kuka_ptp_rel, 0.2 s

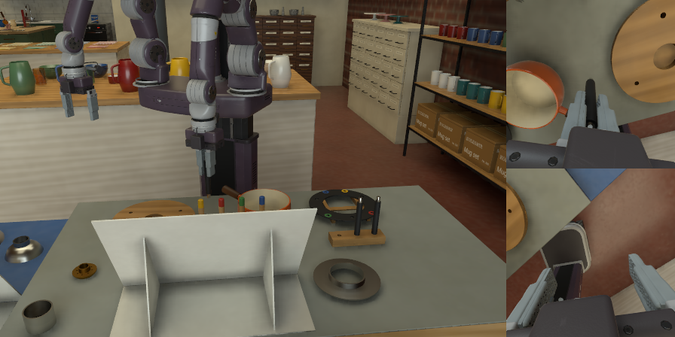R joints 20 7 21 127 1 26 -20, 318 -279 291, 0 0 -100, 0 -100 0, 94. L joints 2 21 33 113 -4 12 0, 359 201 189, -1 1 -100, -3 -100 -1, 15. Torso joints 816. Base. Camera 1298 762 645, -84 -38 -38, -41 91 -1

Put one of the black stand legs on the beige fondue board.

L: PTP_REL {A1 -8.44, A2 2.44, A3 -0.45, A4 -3.07, A5 0.13, A6 1.10, A7 8.31}
L: GRIP(0.1)
